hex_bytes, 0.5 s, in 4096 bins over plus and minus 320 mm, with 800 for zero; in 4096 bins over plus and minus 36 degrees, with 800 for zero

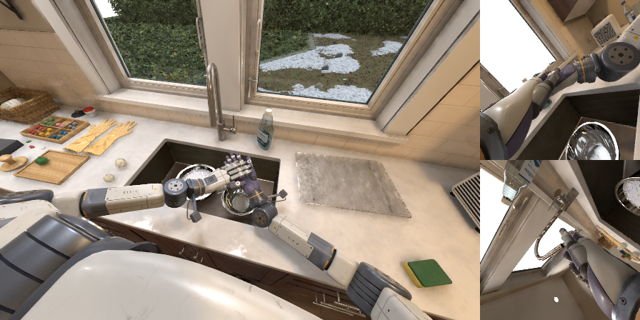R 13 420 401, -23 -88 41, -42 47 77, 29, tips 56 104 74, 27 143 97, 5 153 102, -18 145 97, -40 121 87. L -22 544 345, 52 81 28, -71 59 -39, 29, tips 55 -104 74, 27 -143 97, 4 -152 104, -18 -146 96, -39 -121 88. Base. Head 22 48. Camera 1548, 0 74 67, 100 0 0

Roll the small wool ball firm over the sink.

800800800800800800B128008008008008008007FA7FF8028008008008008008006CD7EC80B800800800AE68008008008008008008057F67E67FC807805800800800800800800800800
